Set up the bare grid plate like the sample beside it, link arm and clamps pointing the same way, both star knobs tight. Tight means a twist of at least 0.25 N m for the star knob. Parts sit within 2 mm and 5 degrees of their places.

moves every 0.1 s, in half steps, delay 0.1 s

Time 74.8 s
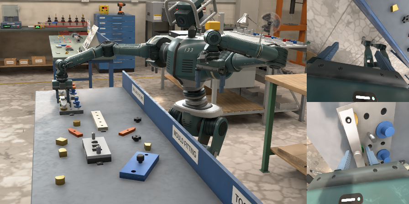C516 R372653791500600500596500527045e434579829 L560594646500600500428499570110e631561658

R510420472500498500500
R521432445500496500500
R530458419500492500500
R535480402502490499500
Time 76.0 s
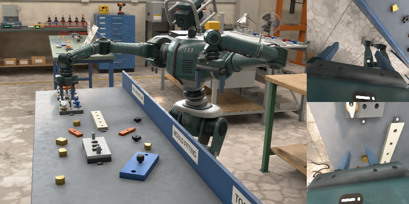C516 R390636742500600500588500547045e429572805 L560594646500600500428500570110e631561658

R538500395500486500500
R538500395498486501500
R538500395498486501500
R536502396500486500500
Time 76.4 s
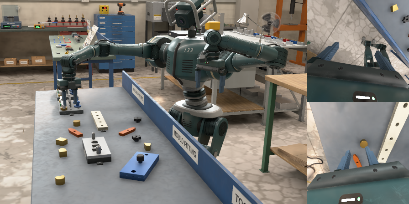C516 R397636720500600500583500556045e430573786 L560594646500600500428500570110e631561658

R536506396500488500500
R534522404500490500500
R530544419500492500500
R519558446
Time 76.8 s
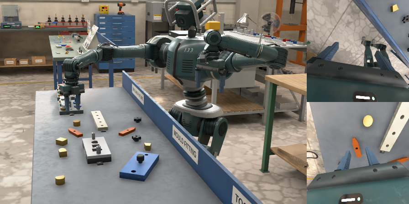C516 R405638698501600500578499563045e438575765 L560594646500600500428500570110e631561658

R508560476
R499544496
R498520501498500501500
hold
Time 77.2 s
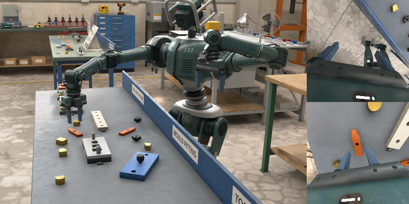C516 R408649691501600501577499564045e444582756 L560594646500600500428500570110e631561658

R498500501
hold
hold
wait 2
R498516501
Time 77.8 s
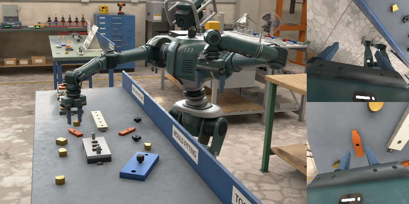C516 R408650691500600500577500564045e443583756 L560594646499600500428499570110e631561658

R498534501
R498548501
R496550501500502500500
R497546499
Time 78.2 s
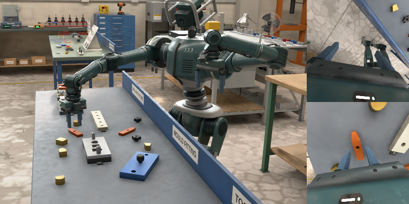C516 R407656691500600500577500564045e444586755 L560594646499600500428499570110e631561658

R499534498
R500516500
hold
R500500500
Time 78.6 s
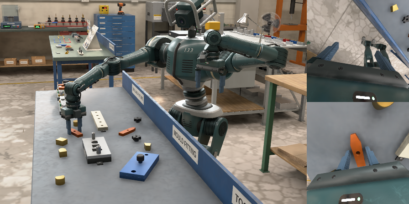C516 R407663691500600500577500564045e447590752 L560594646499600500428499570110e631561658

hold
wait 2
R500500500500500500471
hold
hold
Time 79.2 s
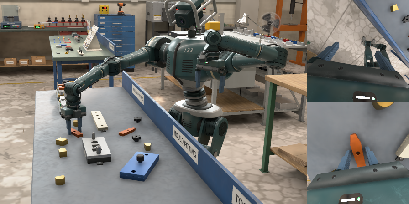C516 R407663691500600500577500564040e447590752 L560594646499600500428499570110e631561658

hold
hold
hold
R500486500
R500462500
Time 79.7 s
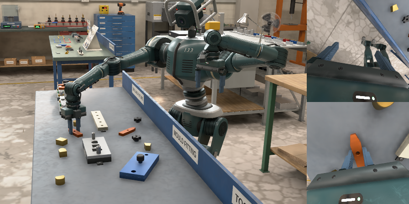C516 R407663691500600500577500564028e447590752 L560594646499600500428499570110e631561658

R498432501
R500404500
R497396514500496500500
R493402539500488500500e463436559 Le500498500
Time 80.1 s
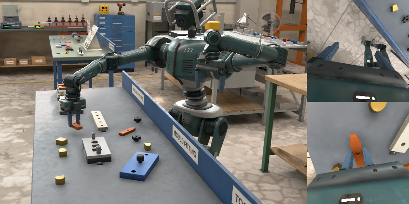C516 R407651691500600500577500564028e443583756 L560594646500600500428499570110e631561658

R482430570500480500500e455446586
R477460595500472500500
R474486607500464500500
R473496610500460500500
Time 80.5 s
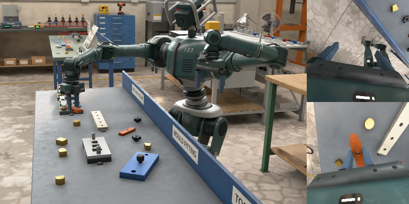C516 R404636704500600500568500573028e434573772 L560594646499600500428499570110e631561658

R474498612500458500500
R474498612502456499500
R473498613502452499500
R473498610500452500500
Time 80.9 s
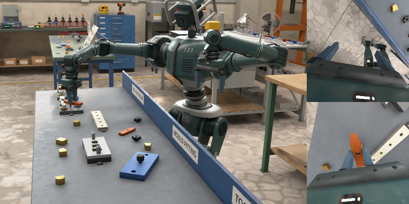C516 R398635728500600500542500591028e429572796 L560594646499600500428499570110e631561658

R471498611501454502500
R473498610501454502500
R473498610500456500500
R473498610500458500500
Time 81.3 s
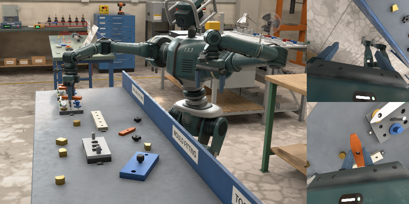C516 R392635752500600500509500600028e430573816 L560594646499600500428499570110e631561658

R473502610500462500500
R475504606501466502500
R478512592503474501500
R484520566502484499500
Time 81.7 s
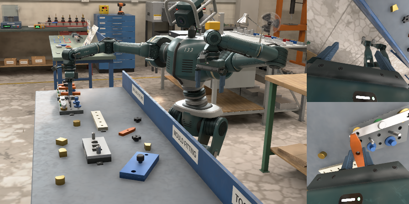C516 R386636775500600499481501598028e435575832 L560594646499600500428499570110e631561658

R490520538500492500500
hold
R499500503
hold
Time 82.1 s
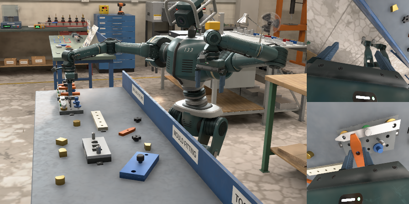C516 R384639784500600500473500596028e438576836 L560594646500600500428499570110e631561658

hold
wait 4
R500502500
R500506500500502500500
R500510500
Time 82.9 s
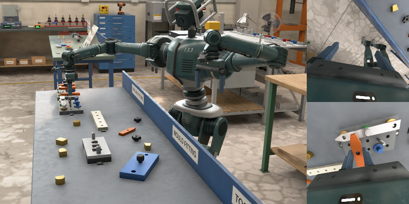C516 R384640784500600500474500596028e437576836 L560594646500600500428500570110e631561658

R500512500
R500518500
R500524500e497498495 Le500500500
R502526499
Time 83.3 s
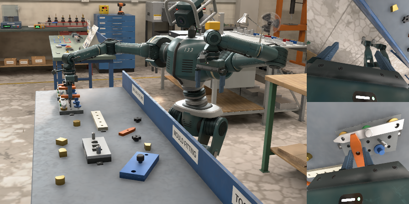C516 R384643784500600500474500597028e437577836 L560594646500600500428499570110e631561658

R502522499
R502518499
R500512500
R500506500
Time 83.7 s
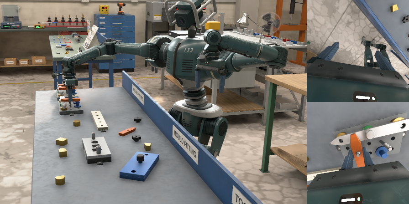C516 R384648784500600500474500597028e437577835 L560594646500600500428500570110e631561658

hold
hold
R500502500500500500517
hold
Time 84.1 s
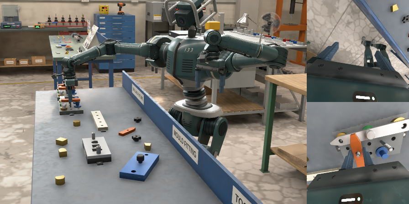C516 R384649784500600500474500597029e437577835 L560594646499600500428499570110e631561658

hold
hold
R501486502
R502460499
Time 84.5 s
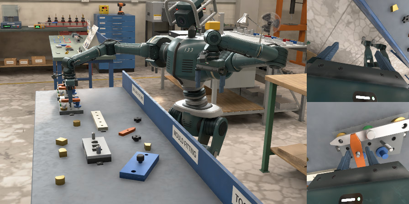C516 R384649784500600500474500597045e437577835 L560594646499600500428499570110e631561658

R514442485500498500500
R539442461500496500500
R561456440500492500500
R573476429500488500500
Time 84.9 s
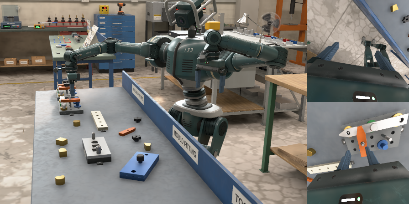C516 R389638779500600500472500596045e437575836 L560594646500600500428499570110e631561658

R578490423500484500500
R580498422500482500500e487490470
R580500422502482499500e483488461
R579500420500480500500e482490456
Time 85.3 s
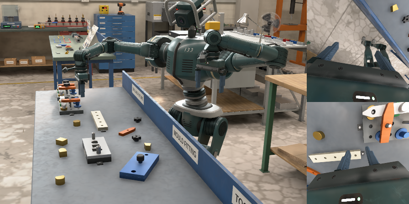C516 R406636763499600500461500592045e436574832 L560594646500600500428500570110e631560658

R579502420499480498500e481494447
R580500422499478498500e482490442
R580500422500478500500e482494435
R580500422500478500500e485492431
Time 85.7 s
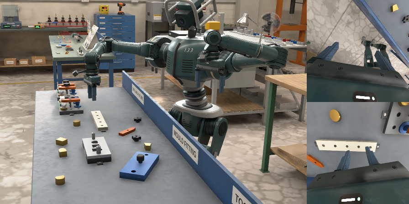C516 R423636746500600500447500585045e432572822 L560594646500600500428500570110e631561658

R578500423499478498500
R578500423499478498500
R579500420500480500500
R579500420500480500500
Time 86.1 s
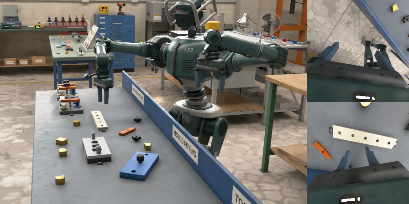C516 R439636729500600500434500576045e429571806 L560594646500600500428500570110e631561658

R577500421500480500500
R578500423500482500500e514494403
R580502422499482498500e522494401
R578506423499484498500
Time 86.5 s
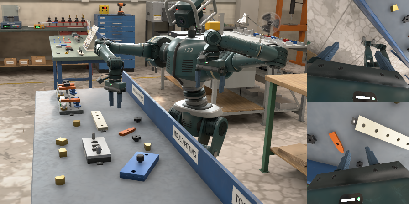C516 R456636713500600500425499566045e431570785 L560594646500600500428500570110e631561658

R573522429499488498500
R561544440498492501500
R540558459498494501500
R517560482
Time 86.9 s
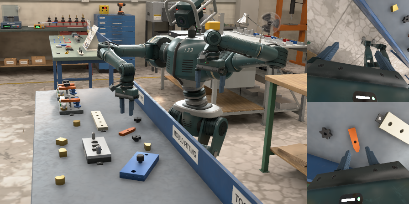C516 R471642699500600500419500559045e437572766 L560594646500600500428500570110e631561658

R502544496
R500520500
R500504500
hold
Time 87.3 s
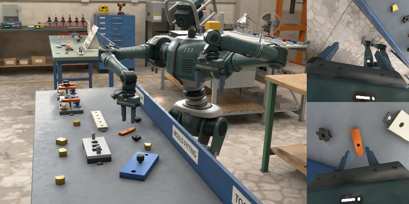C516 R472649697500600500419500559045e439577763 L560594646499600500428499570110e631561658

hold
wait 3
R497516499
R496534498
R497548499
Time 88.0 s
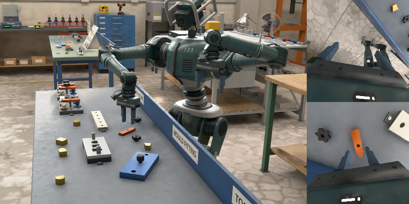C516 R471652697500600500419500558045e439578763 L560594646499600500428499570110e631561658

R497550499500502500500
R497544499
R497532499
R500518500
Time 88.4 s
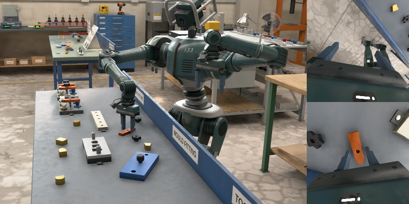C516 R471661697500600500419500559045e440583762 L560594646499600500428499570110e631561658

hold
hold
hold
R500498500500500500471
hold
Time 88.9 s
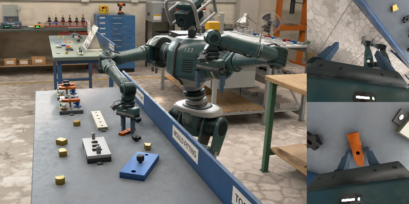C516 R471663697500600500419500559045e440585762 L560594646499600500428499570110e631561658

hold
hold
hold
hold
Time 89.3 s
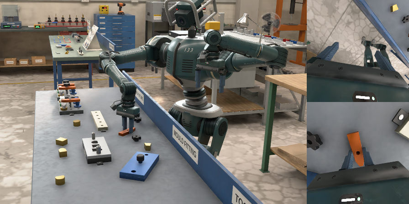C516 R471663697500600500419500559028e440584762 L560594646499600500428499570110e631561658

R500488500
R500462500
R499430498
R500404500
R490398514500508500500
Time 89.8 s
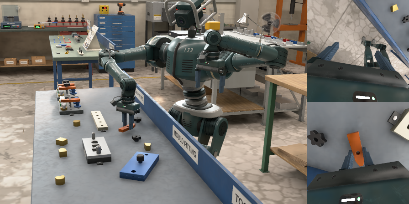C516 R471655697500600500419500559028e439581762 L560594646500600500428499570110e631561658

R472408533500524500500e480446545
R453432556502544499500e473458567
R437462574501562497500e468476589
R428486583499574498500e471488600
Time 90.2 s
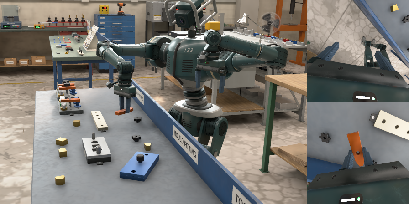C516 R465637704500600500431500572028e435570771 L560594646499600500428499570110e631561658

R425496585500582500500
R424498588502588499500
R426498587502592499500
R426500587500596500500
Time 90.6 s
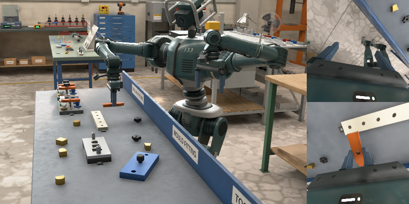C516 R450635721500600500482500598028e430569793 L560594646499600500428499570110e631561658

R428500583500598500500
R431500580500596500500
R430498579502596499500e514504582
R431498580502598499500e518504577
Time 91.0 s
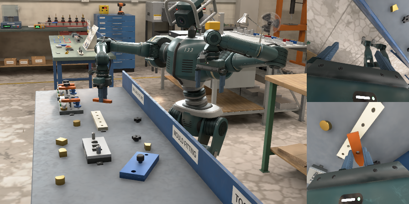C516 R434635739500600499551500586028e430571814 L560594646499600500428499570110e631561658

R432498578500598500500e521504570
R432498578500598500500e523506566
R430498579500598500500
R431498580500598500500
